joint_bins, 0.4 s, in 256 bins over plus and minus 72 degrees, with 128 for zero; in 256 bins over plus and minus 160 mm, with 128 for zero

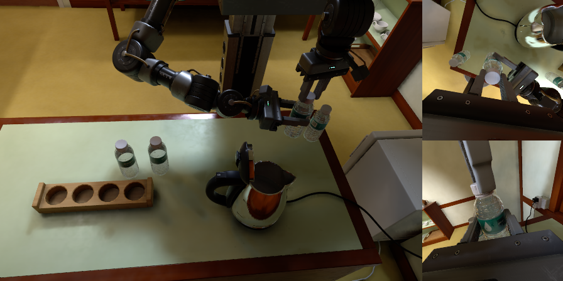R joints 45 34 -64 102 -22 14 -128, 516 9 1018, 15 99 -9, 99 -15 0, 49. L joints 123 -4 -123 91 -54 32 -163, 516 4 1091, 0 0 -100, 20 -98 0, 31. Torso joints 790. Camera 998 -328 1568, -59 11 -80, 10 99 5

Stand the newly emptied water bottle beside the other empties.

128 128 128 128 128 128 128 104 128 128 128 128 128 128 128 49 128
